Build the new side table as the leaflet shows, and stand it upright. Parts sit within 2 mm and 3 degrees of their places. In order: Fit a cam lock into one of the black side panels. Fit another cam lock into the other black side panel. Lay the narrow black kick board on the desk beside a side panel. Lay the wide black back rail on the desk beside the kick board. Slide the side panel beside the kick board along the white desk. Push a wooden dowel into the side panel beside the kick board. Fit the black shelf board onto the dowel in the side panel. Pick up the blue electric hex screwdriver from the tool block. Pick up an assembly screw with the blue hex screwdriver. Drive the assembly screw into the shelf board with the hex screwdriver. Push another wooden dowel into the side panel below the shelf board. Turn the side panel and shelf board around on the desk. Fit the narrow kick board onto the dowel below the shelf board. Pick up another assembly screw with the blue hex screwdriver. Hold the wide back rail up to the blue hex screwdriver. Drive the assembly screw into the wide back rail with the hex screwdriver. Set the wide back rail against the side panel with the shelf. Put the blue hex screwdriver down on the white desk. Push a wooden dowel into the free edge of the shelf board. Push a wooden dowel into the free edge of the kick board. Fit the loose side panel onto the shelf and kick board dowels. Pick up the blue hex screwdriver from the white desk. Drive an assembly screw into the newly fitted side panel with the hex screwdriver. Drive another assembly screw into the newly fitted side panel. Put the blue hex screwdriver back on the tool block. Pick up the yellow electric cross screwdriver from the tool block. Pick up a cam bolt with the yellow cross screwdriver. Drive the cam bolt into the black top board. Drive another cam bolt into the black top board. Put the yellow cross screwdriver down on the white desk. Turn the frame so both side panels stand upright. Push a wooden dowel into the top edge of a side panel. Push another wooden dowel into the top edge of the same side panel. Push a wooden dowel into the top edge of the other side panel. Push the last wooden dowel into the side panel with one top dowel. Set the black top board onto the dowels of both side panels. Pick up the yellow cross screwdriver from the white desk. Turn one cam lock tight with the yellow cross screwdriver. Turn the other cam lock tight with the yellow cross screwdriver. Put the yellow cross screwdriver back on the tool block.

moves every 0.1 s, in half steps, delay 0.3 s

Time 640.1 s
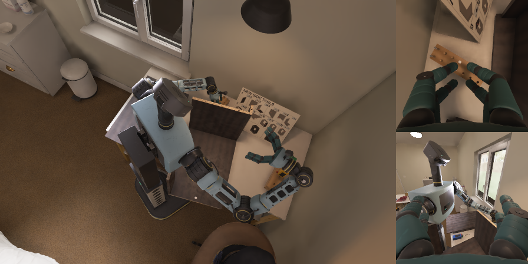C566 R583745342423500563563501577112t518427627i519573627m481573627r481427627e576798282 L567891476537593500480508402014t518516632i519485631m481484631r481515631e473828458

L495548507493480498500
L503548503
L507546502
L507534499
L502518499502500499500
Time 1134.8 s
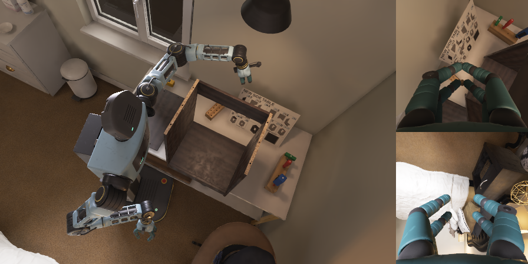C566 R459880258489587451598500479040t519472631i519528631m481528631r481472631e394810268 L593791452541591499498500400000t519507630i519493630m481491631r481511631e496760463

L526408394500520500500
L528418387500520500500
L529428382500522500500
L529440376500524500500
L531452372500524497500
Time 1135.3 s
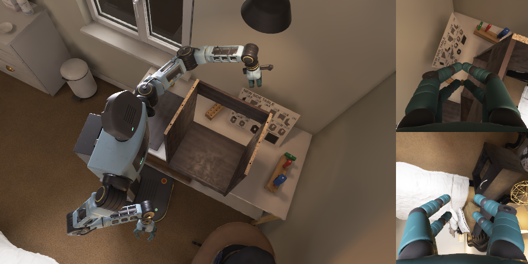C566 R459880258489587451598500479040t519472631i519528631m481528631r481472631e394810268 L599771432540592494485500401000t519507630i519493630m481491631r481511631e508755453

L531470369500524497500
L533486368500524497500
L530502373500524500500
L529516385500522500500
L525528409499516498500e522498442
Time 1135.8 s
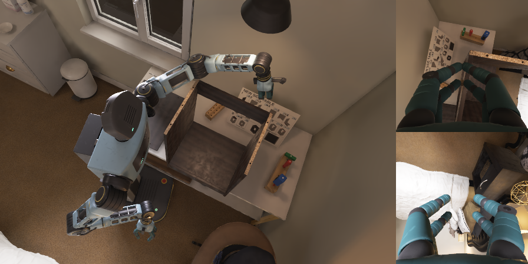C566 R459880258489587451598500479040t519472631i519528631m481528631r481472631e394810268 L606761407538592488469500405000t519507630i519493630m481491631r481511631e521749437

L521534435500512497500
L518540462
L513542481
L508532491
L503518497
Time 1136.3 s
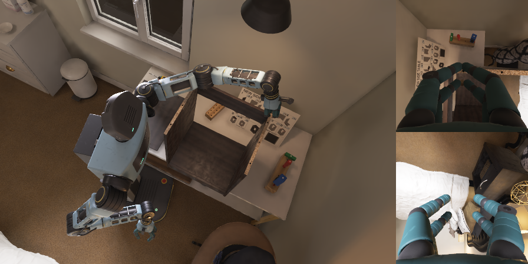C566 R459880258489587452598500479040t519472631i519528631m481528631r481472631e394810268 L612766386536592483457500410000t519507630i519493630m481491631r481511631e527747423

hold
hold
hold
hold
hold
